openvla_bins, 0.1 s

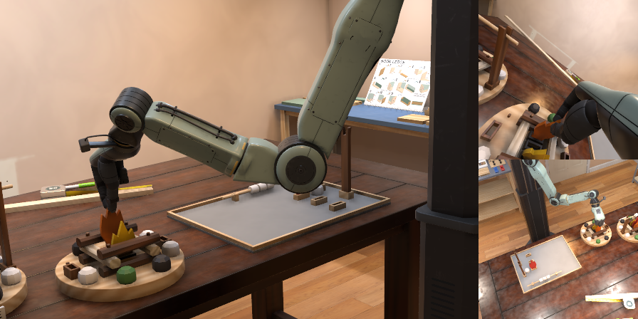R -283 95 1441, 2 95 31, -51 -26 82, 0, tips 19 45 148, 22 66 150, 8 54 75, -14 47 73. Base. Camera 1504, -5 -97 -25

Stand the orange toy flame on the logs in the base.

128 132 129 128 128 128 0 128 128 128 128 128 128 128 128 128 128 128 128 128 128 128
